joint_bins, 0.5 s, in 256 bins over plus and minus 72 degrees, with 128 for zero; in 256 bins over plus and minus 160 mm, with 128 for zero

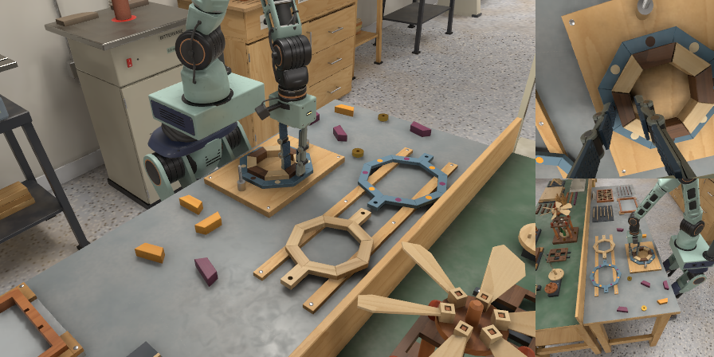R joints -26 20 -35 130 19 35 66, 382 -33 53, -1 0 -100, -100 -1 1, 34. Torso joints 358. Base. Camera 1014 -745 662, -59 58 -56, 73 69 -5

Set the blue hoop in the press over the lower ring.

122 123 126 121 120 139 134 70 128 128 128 128
